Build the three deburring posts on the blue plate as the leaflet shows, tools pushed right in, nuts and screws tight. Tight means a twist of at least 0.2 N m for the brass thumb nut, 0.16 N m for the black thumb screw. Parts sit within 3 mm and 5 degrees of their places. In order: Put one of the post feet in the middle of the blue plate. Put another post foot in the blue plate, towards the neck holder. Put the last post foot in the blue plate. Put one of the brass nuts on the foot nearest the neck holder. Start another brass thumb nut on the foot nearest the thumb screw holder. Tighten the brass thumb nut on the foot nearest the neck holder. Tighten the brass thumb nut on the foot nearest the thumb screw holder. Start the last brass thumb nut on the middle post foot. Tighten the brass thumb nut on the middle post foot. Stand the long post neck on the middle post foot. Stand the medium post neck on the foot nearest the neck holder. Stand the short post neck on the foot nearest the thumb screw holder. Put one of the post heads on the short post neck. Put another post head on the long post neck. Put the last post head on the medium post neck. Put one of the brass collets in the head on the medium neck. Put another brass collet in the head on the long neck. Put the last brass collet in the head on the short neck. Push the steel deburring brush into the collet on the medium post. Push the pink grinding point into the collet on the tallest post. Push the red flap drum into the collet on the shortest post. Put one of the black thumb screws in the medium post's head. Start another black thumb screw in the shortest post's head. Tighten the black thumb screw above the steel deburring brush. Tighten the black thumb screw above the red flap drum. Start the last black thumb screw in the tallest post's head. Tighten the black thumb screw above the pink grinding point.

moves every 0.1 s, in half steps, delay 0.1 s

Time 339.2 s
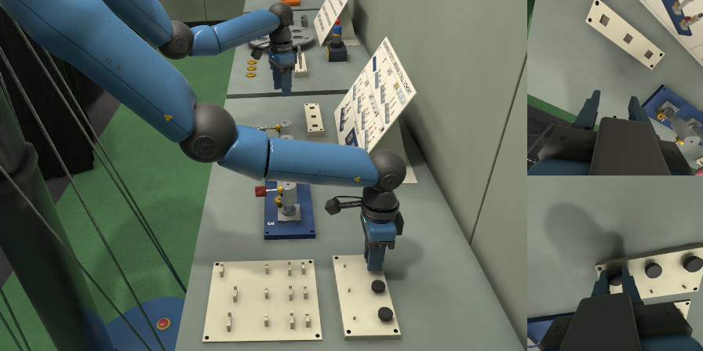C534 R545664414500600500499500400025e467582409 L505639576500600500537500407052e435582537

R486464554500478500500
R479468579500468502500
R477472593500462502500
R478474597500460500500
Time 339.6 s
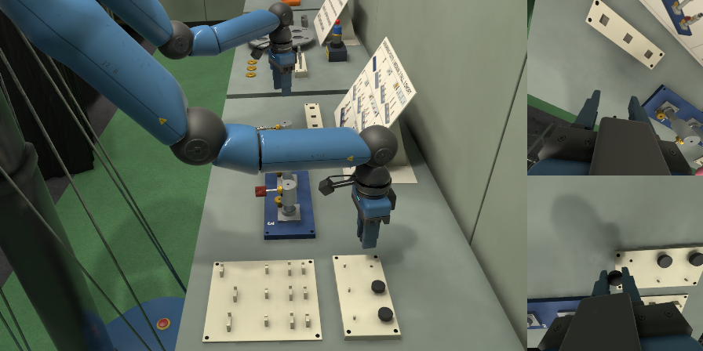C534 R541656428500600500518500402025e463585415 L505639576500600500537500407052e435582537

R476474598500460500500
R476472598500460500500
R478472597502460500500
R476472598502460502500
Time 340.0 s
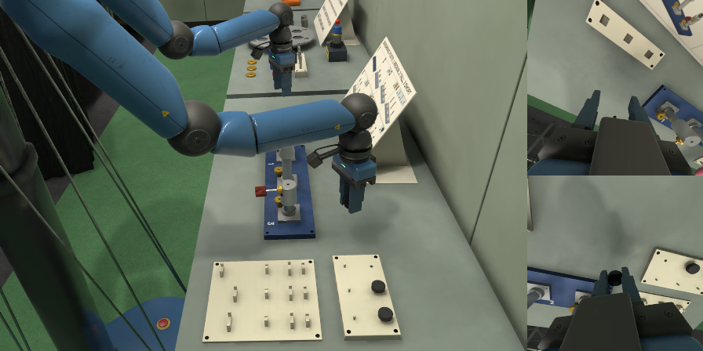C534 R536650450500600500547499412025e461584424 L505639576500600500537500407052e435582537

R474474598500460502500
R469474596500460500500
R465472595500460500500
R461472593500460500500
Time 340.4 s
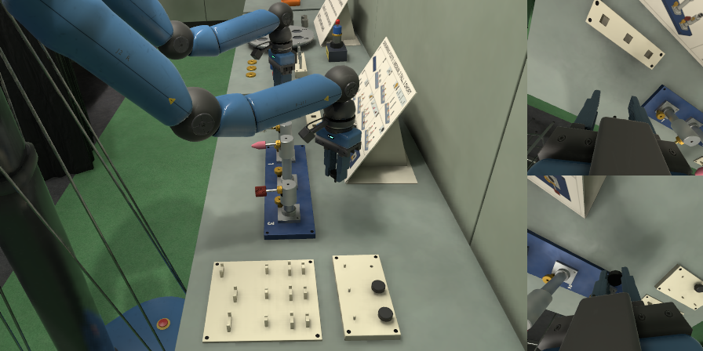C534 R530645471500600500572500431025e460582433 L505639576500600500537500407052e435582537

R457472592502460500500
R455472590502460500500
R454474588500460500500
R452474588500460500500
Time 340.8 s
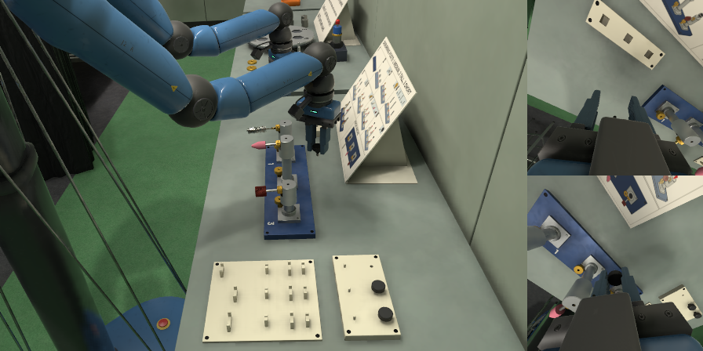C534 R521639492500600500590500456025e458579443 L505639576500600500537500407052e435582537

R452472588500460502500
R452472588500460502500
R454476584500462500500
R457480578502466500500
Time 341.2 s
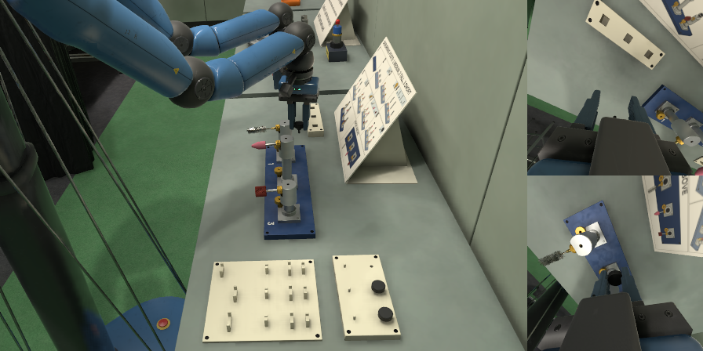C534 R511633511500600500599500485025e456573454 L505639576500600500537500407052e435582537

R467490562502472500500
R481502539500482500500
R490510517500492500500
R497510506
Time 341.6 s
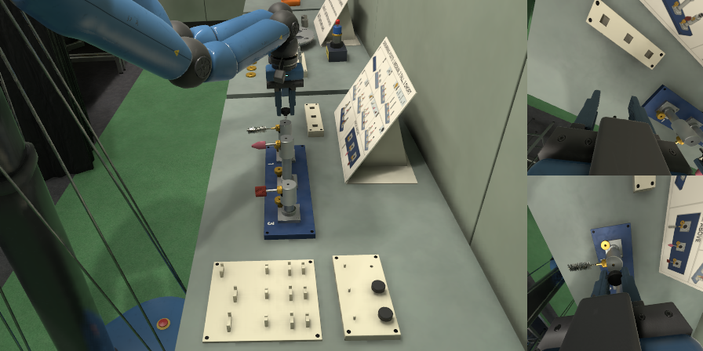C534 R504632523500600500600500504025e455568460 L505639576500600500537500407052e435582537

R500508500
R500504500
R500502500
R500500500
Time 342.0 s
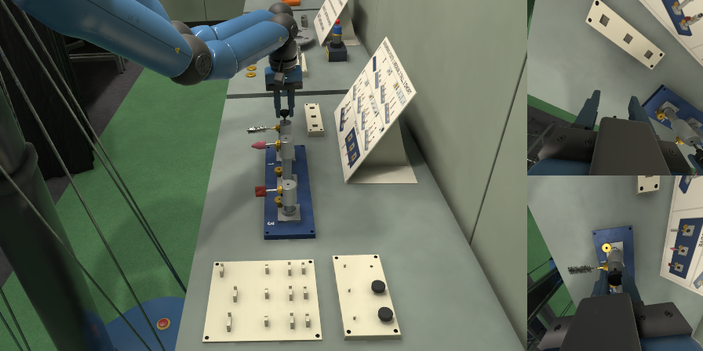C534 R504634523500600500600500504025e455568460 L505639576500600500537500407052e435582537

hold
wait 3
R500502500
R500504502
R500506502
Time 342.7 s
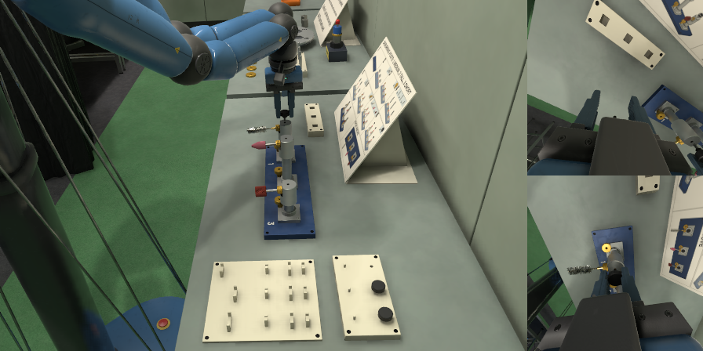C534 R504634523500600500600500504025e456568461 L505639576500600500537500407052e435582537

R500506500
R500504500
R500504498
hold
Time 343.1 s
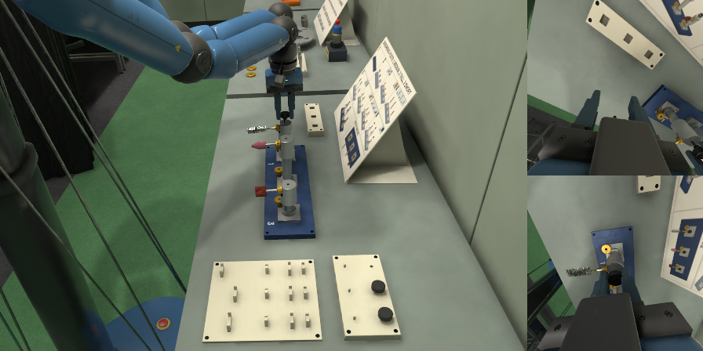C534 R505635524500600500600500504025e456568461 L505639576500600500537500407052e435582537

hold
R500504500
hold
R500500500
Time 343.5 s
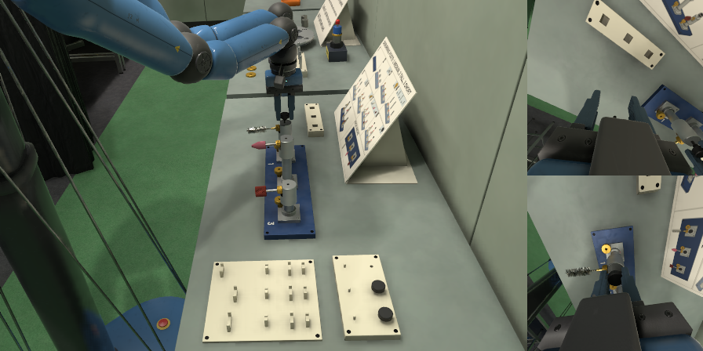C534 R504636524500600500600500504025e456568461 L505639576500600500537500407052e435582537

hold
hold
R500500500
R500500500500508500500
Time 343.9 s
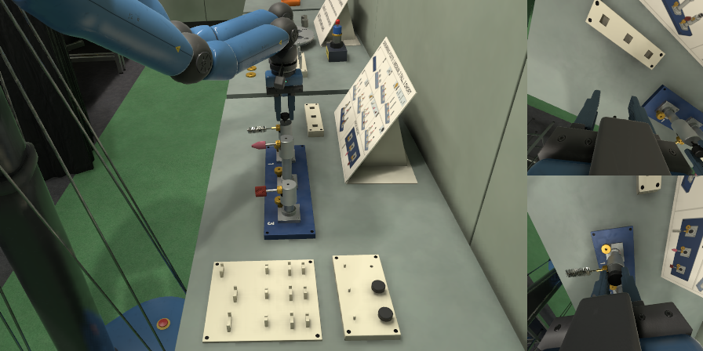C534 R504636524500600500600500504025e456568461 L505639576500600500537500407052e435582537

R500500500500550500500
R500500500500594500500
R500500500500614500500
R500500498500616500500
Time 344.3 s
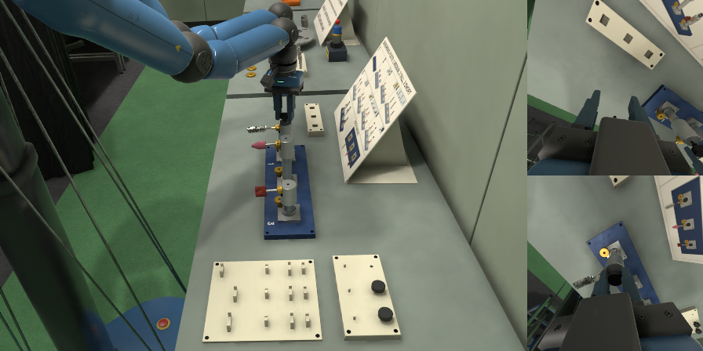C534 R504636524500600500585500447025e456567461 L505639576500600500537500407052e435582537

R500500498500616500500
R500500500500610500500
R498500500500568500500
R498500500500522500500
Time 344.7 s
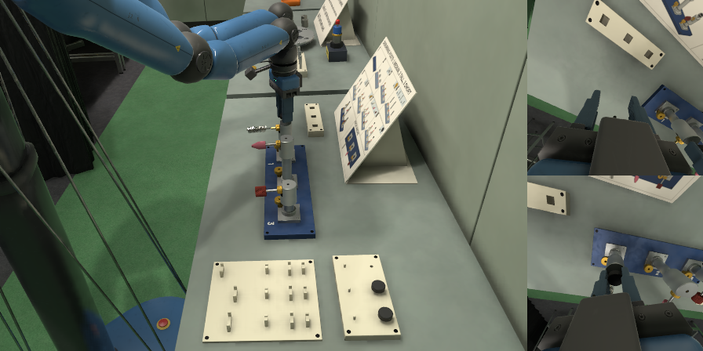C534 R504636523500600500528500404025e456568461 L505639576500600500537500407052e435582537

hold
hold
R500500500500502500519
hold
hold
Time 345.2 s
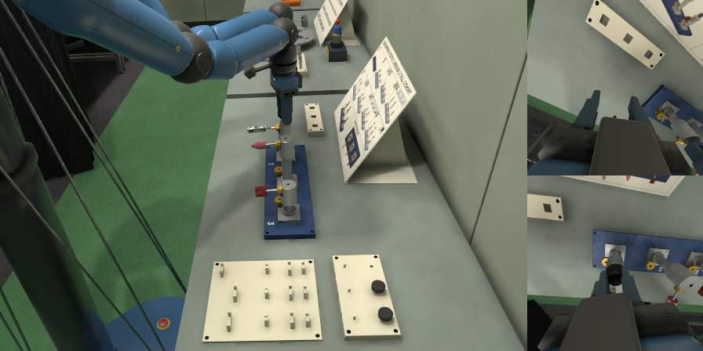C534 R504636523500600500526500403025e456568461 L505639576500600500537500407052e435582537

hold
hold
hold
hold
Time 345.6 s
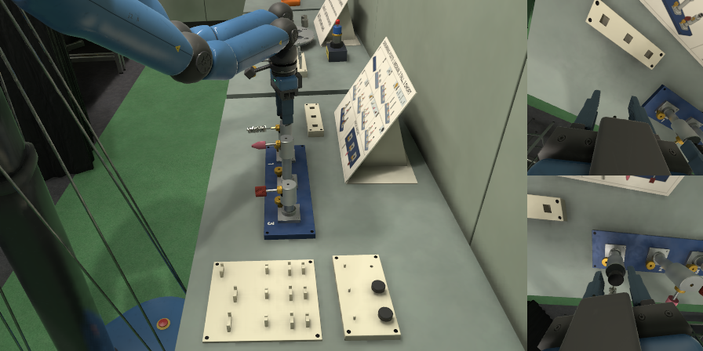C534 R505636523500600500526500403044e456568461 L505639576500600500537500407052e435582537

hold
R498490498
R500478498
R503472494
R508474481
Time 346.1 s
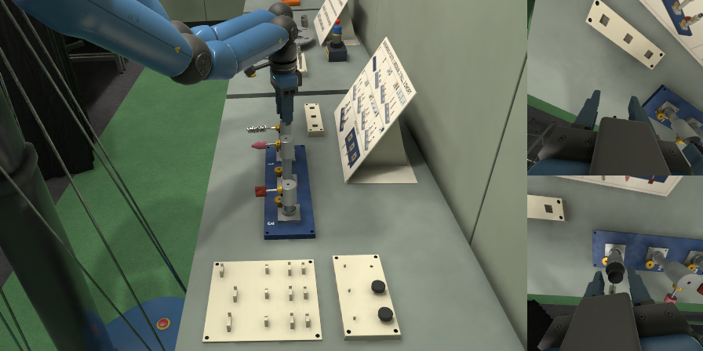C534 R505633523500600500526500403044e456569460 L505639576500600500537500407052e435582537

R515486458500502500500
R524502435500504500500
R532512418500504500500
R535516409500504500500
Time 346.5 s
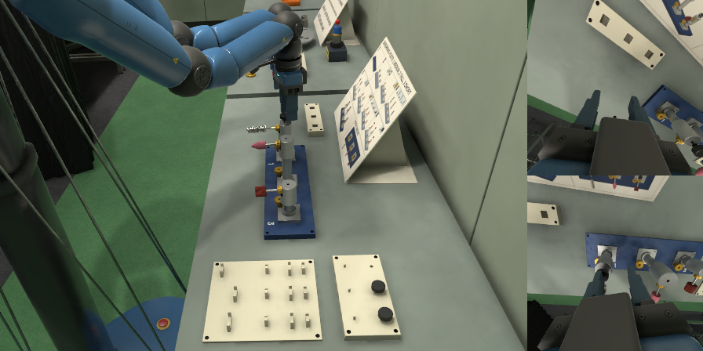C534 R509631512500600500524500403044e455576451 L505639576500600500537500407052e435582537

R537518405500506500500
R537520407500506500500
R535520407498506500500
R535520407498506500500
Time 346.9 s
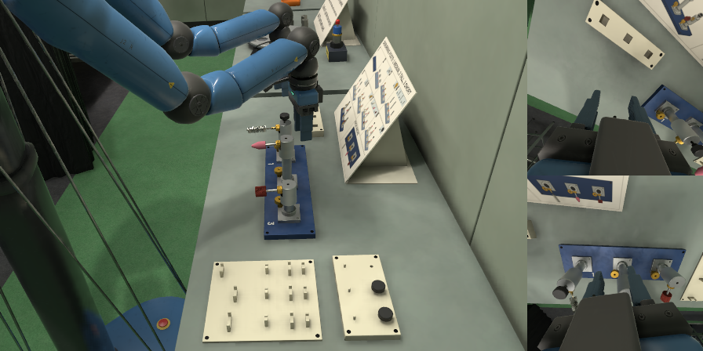C534 R517635492500600501520501402044e455582439 L505639576500600500537500407052e435582537

R537520407500506500500
R537518407500504500500
R535518405498504500500
R535518405498506500500
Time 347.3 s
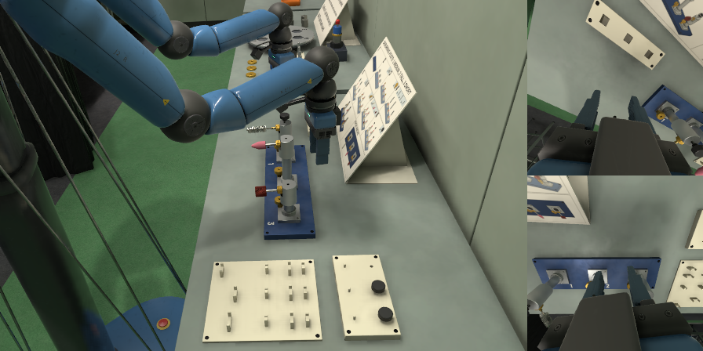C534 R525640471500600500516500401044e456586429 L505639576500600500537500407052e435582537

R533520405500506500500
R529520404500506500500
R525518404500506498500
R522518403500506498500
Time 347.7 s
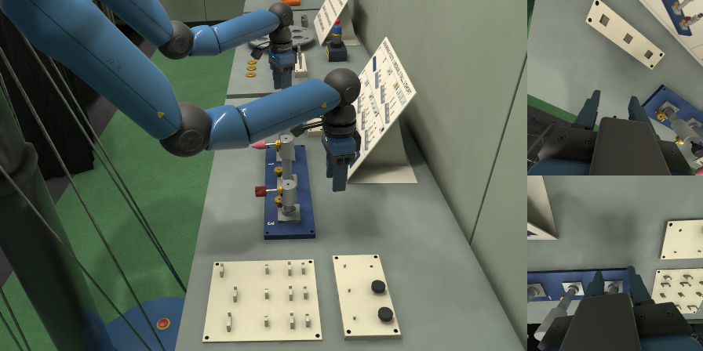C534 R532644450500600501511501401044e457588421 L505639576500600500537500407052e435582537

R520520401498506500500
R518520401498504500500
R518518401500504500500
R518518403500506500500
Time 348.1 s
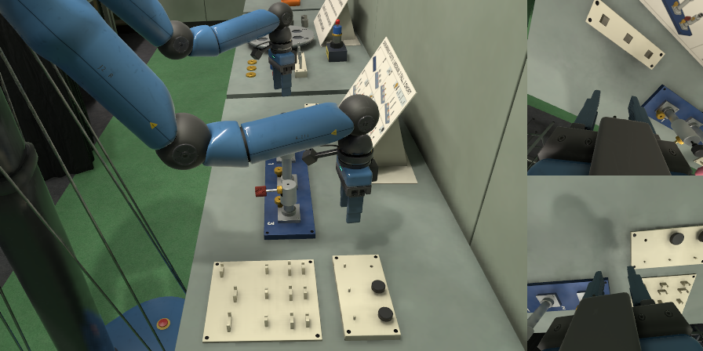C534 R536649428500600500508500400044e458588412 L505639576500600500537500407052e435582537

R518518403498506498500
R516518401498506498500
R516518401500506500500
R516518401500506500500
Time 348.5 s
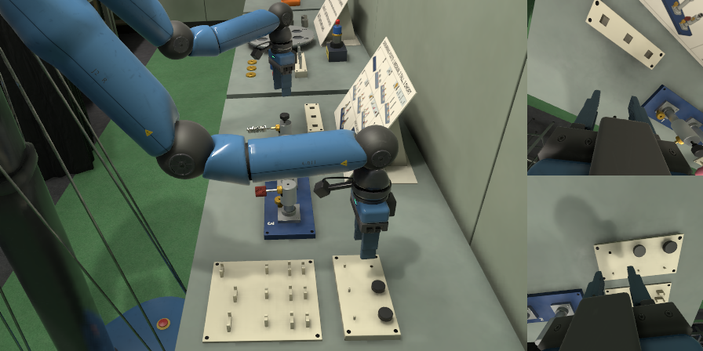C534 R540653406500600500503500400044e461587405 L505639576500600500537500407052e435582537

R516518403
R517520409498504500500
R513522428498504500500
R507524455500504498500
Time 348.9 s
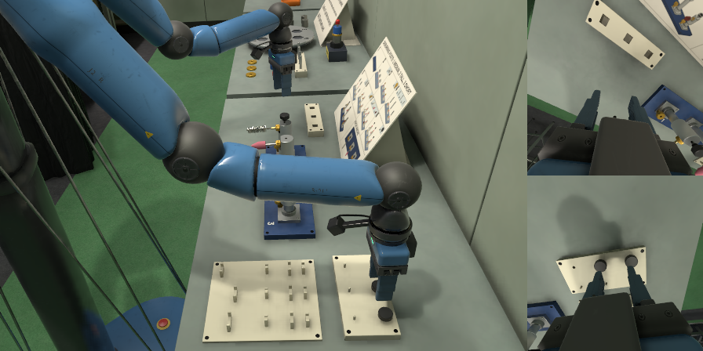C534 R543657386499600500500500400044e467582397 L505639576500600500537500407052e435582537

R503520477
R501512494
R500508500
R500506500
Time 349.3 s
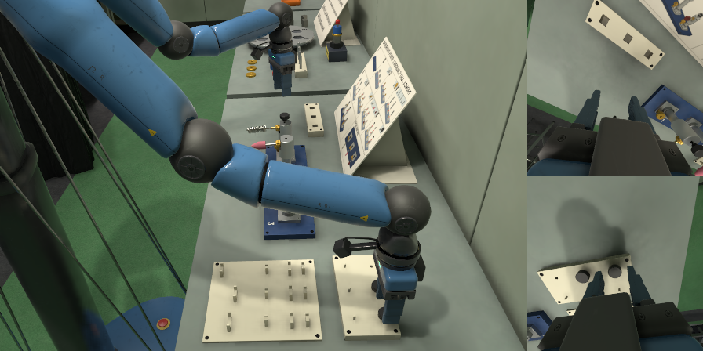C534 R544661381500600500498500400044e469581395 L505639576500600500537500407052e435582537

R500502500
hold
hold
R498510500
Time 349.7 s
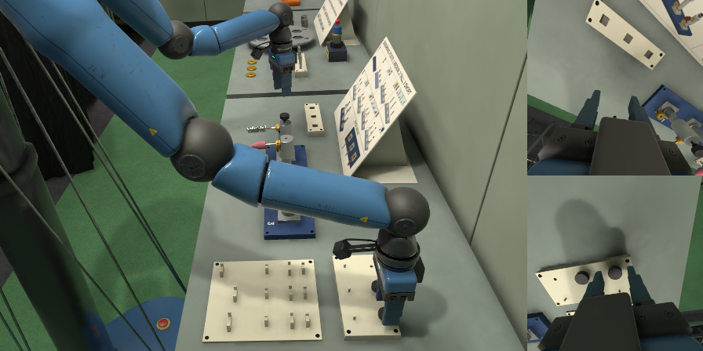C534 R544662381500600500498500400044e469581395 L505639576500600500537500407052e435582537

R498518500
R500520500
R500518500
R498510500
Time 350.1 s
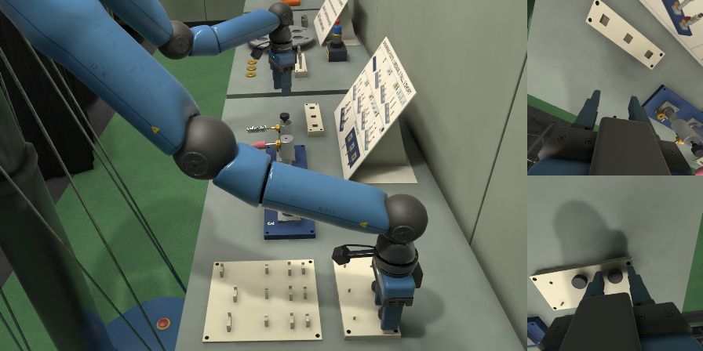C534 R544666381500600500498500400044e471579395 L505639576500600500537500407052e435582537

hold
R500500500
R500500500
hold
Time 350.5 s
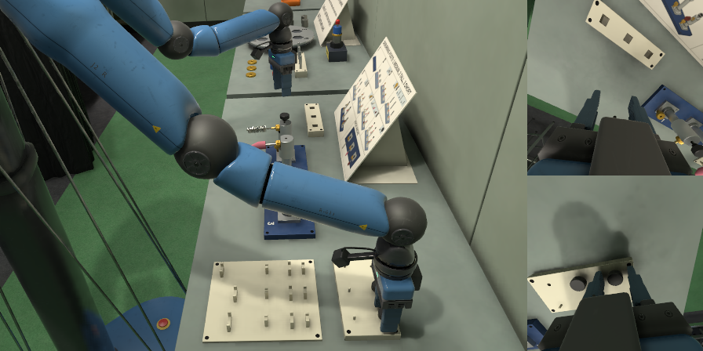C534 R544667381500600500498500400044e471579395 L505639576500600500537500407052e435582537

R498500500500500500460 L500500500500500500484
R498500500500500500460
R500500500500500500460
R500498500500500500465
hold
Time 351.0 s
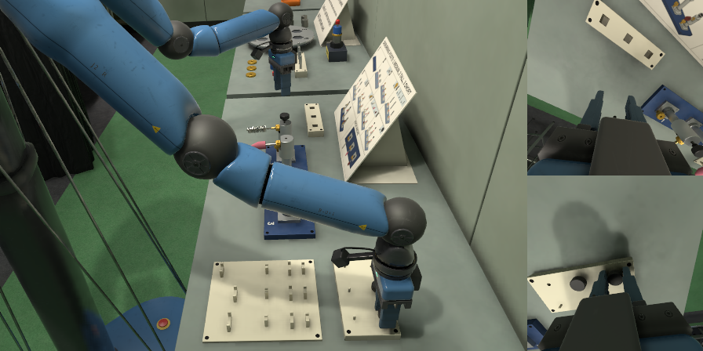C534 R544667381500600500498500400025e471579395 L505639576500600500537500407036e435582537

hold
R500498500 L500498498500498500500
R500486500 L499496492500488500500
R498472502500496500500 L500496482500474500500
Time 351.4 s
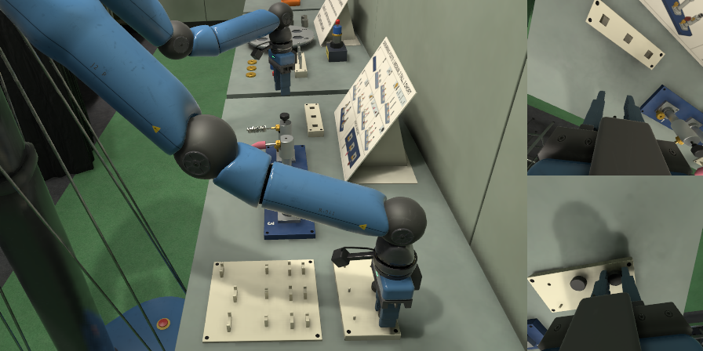C534 R544666381500600500498500400025e470580395 L505639575500600500538500408036e435582537

R492466515500480500500 L498492468500454500500
R484466530500462500500 L499488456500436500500
R474468548500440500500 L500486448500424500500
R467472560500422500500 L499486444500418500500
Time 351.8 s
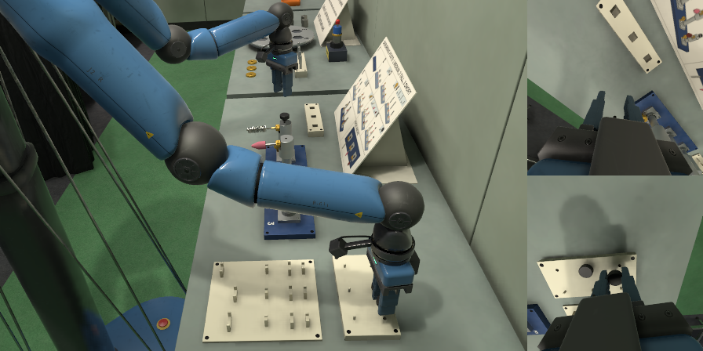C534 R542659386501600500519500402025e462585399 L505637568500600500571500430036e433585532

R464476565500416502500 L499486444500416500500
R464478567500414502500 L499488442498416500500
R466480567500414500500 L499486442498416500500
R466480567500414500500 L499486442498416500500
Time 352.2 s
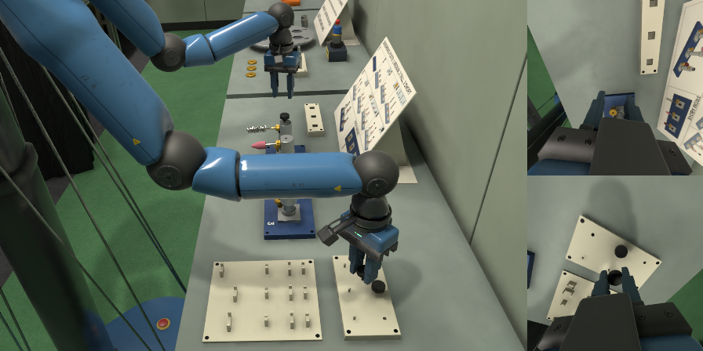C534 R534654400500600500574500433025e453591404 L505634555500600500599500486036e430588526

R464478567500414500500 L499486442500414500500
R464478567500414500500 L501486441500414502500
R464480565500416502500 L499486442498416502500
R464480567500416502500 L501486443500416500500
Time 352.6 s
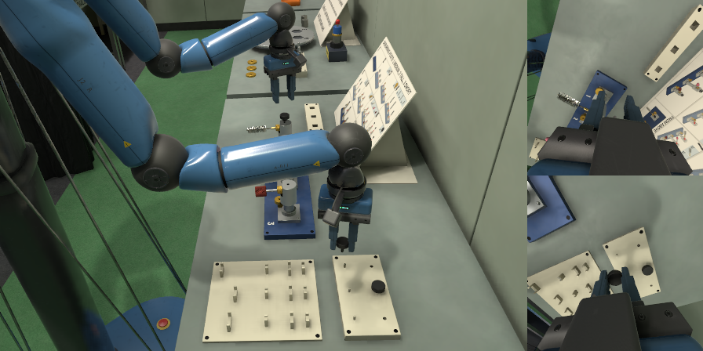C534 R525648417500600500600500501025e446594409 L505631540500600500583500556036e429589521

R466480567500414500500 L501486443500414500500
R466478565500414500500 L499486444500416500500
R464478565502414502500 L498492448500424500500
R464478567502414502500 L499498456500436500500
